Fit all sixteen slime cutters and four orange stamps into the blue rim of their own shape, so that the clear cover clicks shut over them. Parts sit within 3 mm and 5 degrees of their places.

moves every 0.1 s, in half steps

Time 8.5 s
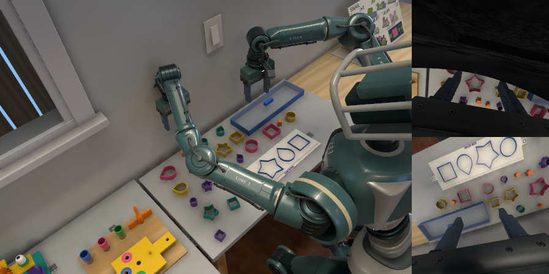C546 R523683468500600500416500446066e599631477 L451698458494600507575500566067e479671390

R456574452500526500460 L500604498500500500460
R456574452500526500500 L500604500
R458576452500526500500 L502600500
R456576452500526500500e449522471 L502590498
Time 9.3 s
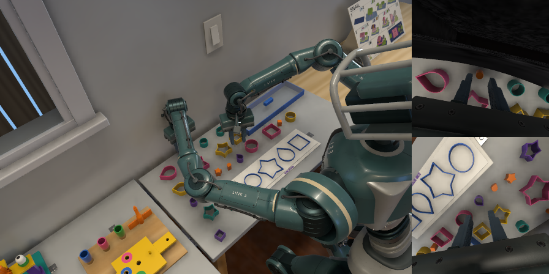C546 R504717447501600500401501483031e576643466 L451728458493600507575500566032e476690384

R458566452500524502500e451548470
R461556455500522502500e459554477
R470538466500516500500e470550484
R479520477500510500500e480532485
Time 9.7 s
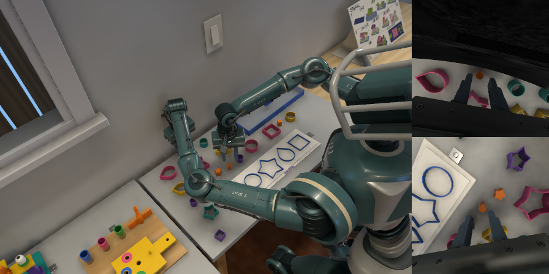C546 R497727438501600500400501498031e567654460 L451728458493600507575500566032e476690384

R489506491
hold
hold
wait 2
R500512500500504500500 L498510500
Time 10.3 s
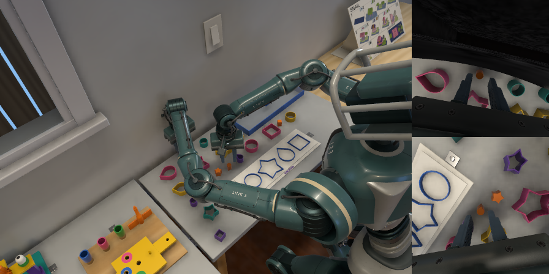C546 R496728437500600500400500499031e566656459 L451728458493600507575500566032e476690384

R500524500500508500500e497518508 L498522500
R500532498e496528512 L498530500
R500532500e495526507 L500530500
R500526500 L500524500
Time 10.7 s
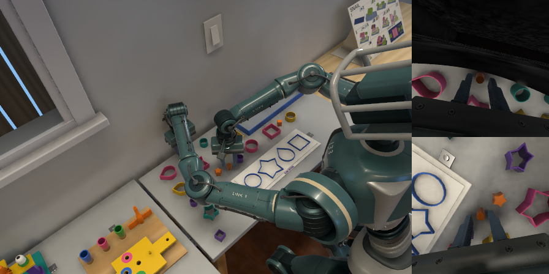C546 R496734437500600500400500502031e565661460 L451733458493600507575501566032e476692383

R500518500 L500516500
hold
hold
R500500500500500500483 L500500500502500500482
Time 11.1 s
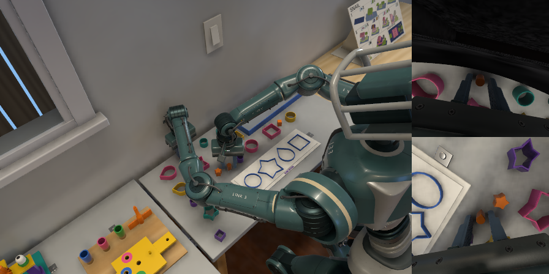C546 R496736437500600500400500502031e564662461 L451736458493600507575501566032e476693383

hold
hold
hold
hold
R500500500500500500496
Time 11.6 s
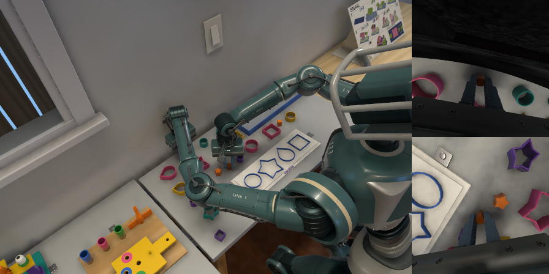C546 R496736437500600500400500502017e564662460 L451736458493599508575500566017e476694383

L500500500498500500496
hold
L500500500500500500500
hold
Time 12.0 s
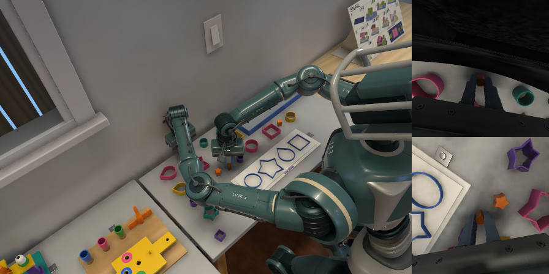C546 R496736437500600500400500502017e564662460 L451736458493600507575500566016e476693383

hold
R500490502
R500478500500502500500
R500460500500512500500
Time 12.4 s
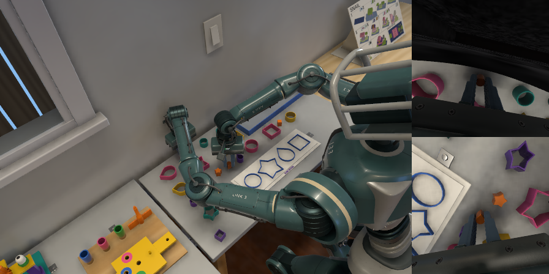C546 R496733437500600500400500504017e565661461 L451736458493600507575500566016e476693383

R504448501500526500500 L500498500
R522450505500546500500 L500488500
R543460508500562500500 L500474500
R561476512500570500500 L504452499500504500500
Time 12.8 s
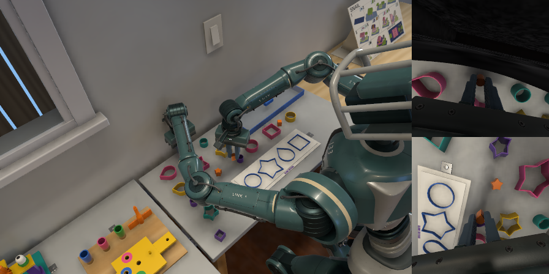C546 R502723438500600500409500541017e570652463 L451732458493600507575500566016e476692383

R569490513500572500500e549442526 L513436492500506500500
R573498511500574500500 L544448473500510500500
R573500511500574498500 L576470455500514500500e481506447
R571500511498572498500 L591488447500516498500e481512441
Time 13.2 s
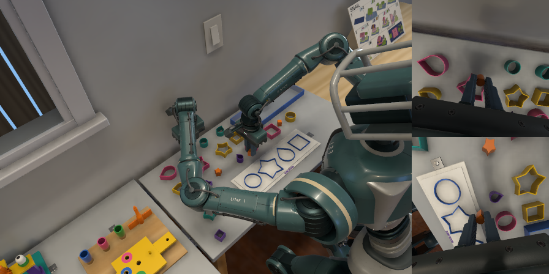C546 R518723441500600500444500583017e580640468 L462722451493599509581501559016e473690377

R571500513500574500500 L596496444498516498500e483500441
R573500513500574500500 L596502442498516498500e487496448
R573498511500572498500 L596500442498516498500e490496454
R571500511500572498500 L596502444498514498500e491486461
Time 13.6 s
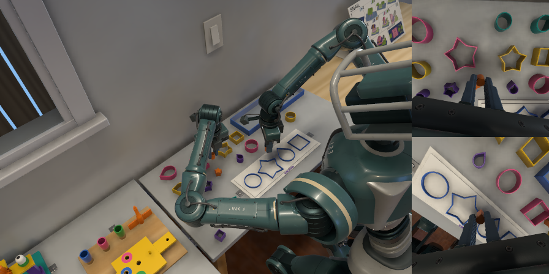C546 R534723444500600500496500600017e592629469 L483722439494599509587501549016e470690365

R569502513500572500500 L596502444498514498500e494488469
R567506513500568500500 L598500444498516498500e497500479
R559510510500560498500 L596500444498516498500e499502490
R543510508500544498500 L592506445498514498500e499504494
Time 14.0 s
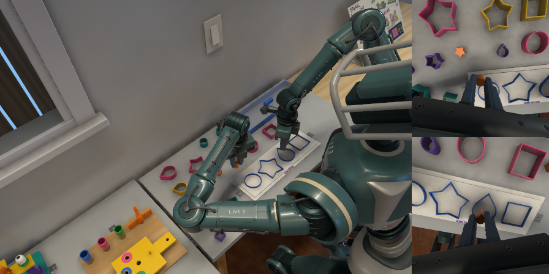C546 R547724446500600500539500592017e601620465 L502722428495599509592501540016e469689360

R526508505500528500500 L583510450500514498500e502504502
R512506502500514500500 L561512465500510498500
L539512479498506498500
L519508490
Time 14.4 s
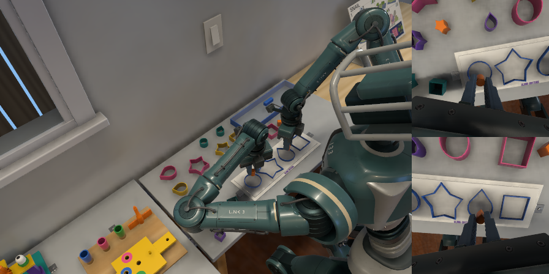C546 R550725447500600500551500586017e603619464 L516724420496600509595500532016e469690361

hold
hold
hold
R498504500 L498504500
R498510500500498500500 L496510499
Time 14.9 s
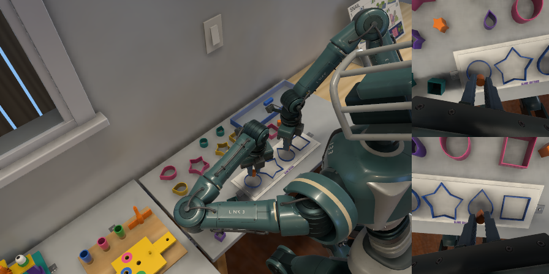C546 R550726447500600500551500586017e602619464 L516725420497600509595500532016e469690361

R500516502 L496516499
R500520502 L498522500
R500526500 L500528500502500500500
R500530500 L500530500
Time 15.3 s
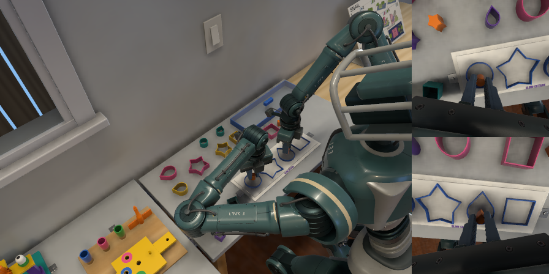C546 R550731447500600500550500586017e599621464 L515730420497599510595500532016e470693359

R500526500 L500526500
R500518500 L500518500
hold
L500502500
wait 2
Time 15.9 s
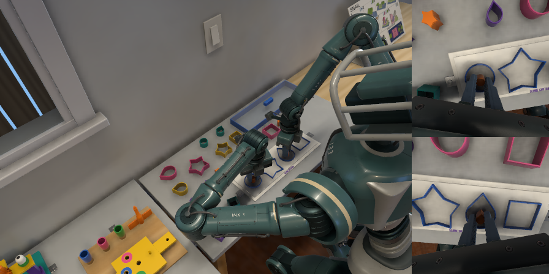C546 R550734447500600500550500586017e596622464 L515733420497599510595500532016e470695358

R500500500500500500510 L500500500500500500510
hold
hold
hold
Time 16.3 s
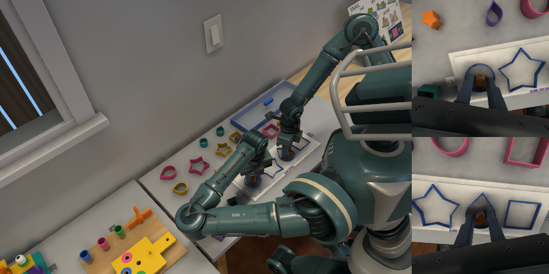C546 R550734447500600500550500586027e596622464 L515733420497599510595500532026e470695358

R500498500 L500498500
R500496500 L500496500
R500484500 L500484500
R500466500 L500466500
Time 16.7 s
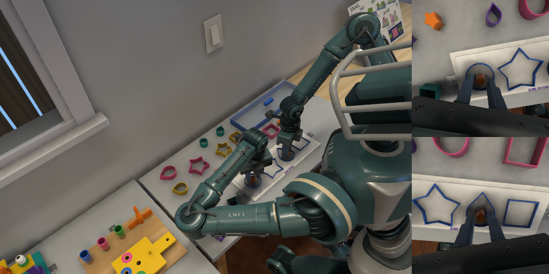C546 R550731447500600500550500586027e597622464 L515731420497599510595500532026e470694359

R482456500 L482456496498500500500
R452458500 L452458484496500499500
R423470500500500500514 L425472474496500498514
R405488498 L409490468496500498500
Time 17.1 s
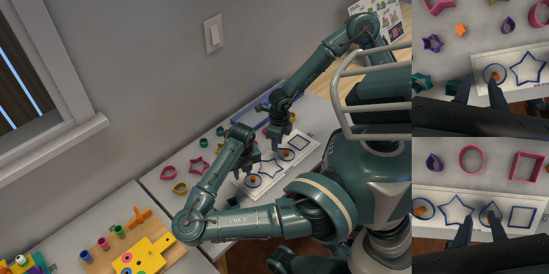C546 R538723447500600500550500586036e597622464 L503723416498600508595500532036e469689351

R400500497 L404498465494500499500
R398502497 L402500465494500499500
R401508499e434564508 L401502467494500499500
R409518499e439582522 L401504467496500499500
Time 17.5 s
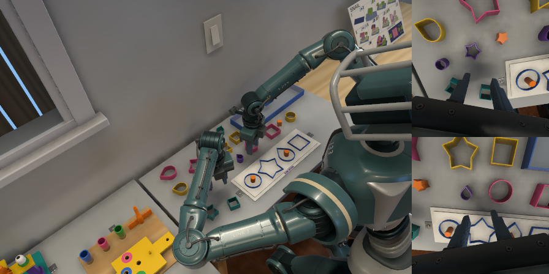C546 R516725446500600500550500586041e582633463 L482723408499600503595499532040e470688336

R427522501500502500500e451578520 L405508468496500499500
R450516500e468558512 L411516468496500499500
R474510501e483532506 L431520475496500499500
R490504501e496512503 L456516484
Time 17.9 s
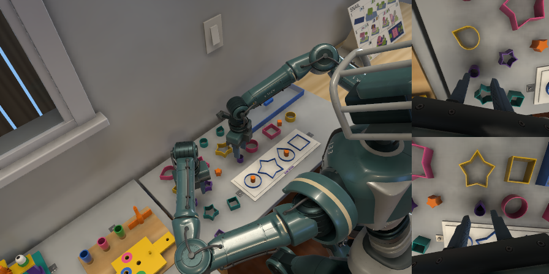C546 R507728446501600500551500586041e574647466 L465727402501600501595499532040e472687329

L475510491498500502500
hold
hold
hold
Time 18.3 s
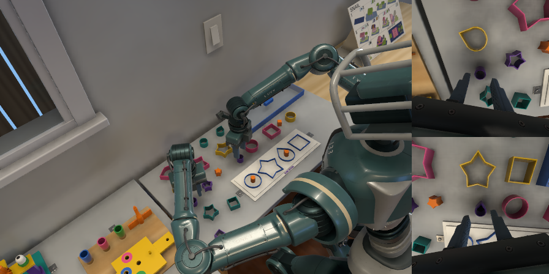C546 R506728446500600500551500586041e574647466 L463727401500600500595500532040e472687328

hold
hold
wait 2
R500512502 L500510500
R500524502 L500522500
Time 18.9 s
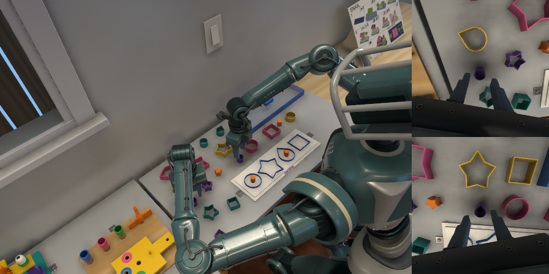C546 R506729446500600500551500586041e574647466 L463729401500600500595500532040e472687328

R500532500 L500532498
R500534500e493522507 L500534498
R500528500e495526511 L500526500
R500518500e497520510 L500516500
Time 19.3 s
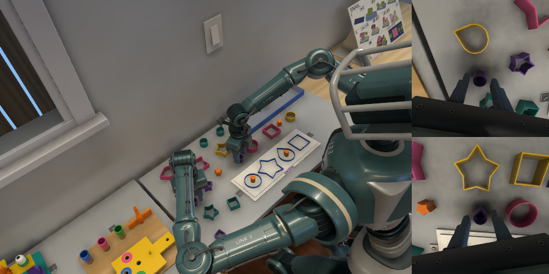C546 R506736446500600500551500586041e572652468 L463735401500600500595500532040e473689327

Re499510506 L500508500
hold
hold
R500500500500500500482 L500500500500500500482
